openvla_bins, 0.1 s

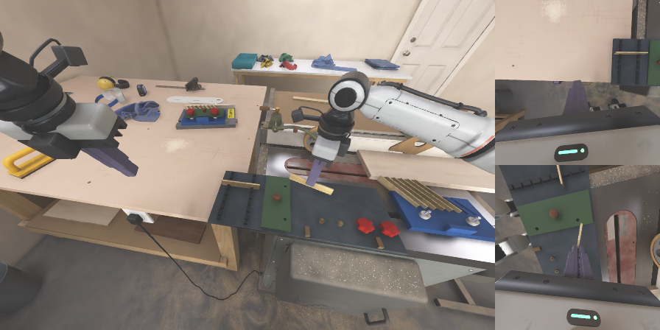R 192 47 495, -1 72 69, 49 -60 63, 3. L -260 10 365, 0 47 88, 100 -1 0, 0. Base. Head 0 44. Camera 1374, 0 -72 -69

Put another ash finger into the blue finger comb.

150 129 128 128 134 134 1 128 128 128 128 128 128 1 128 128 128 128 128
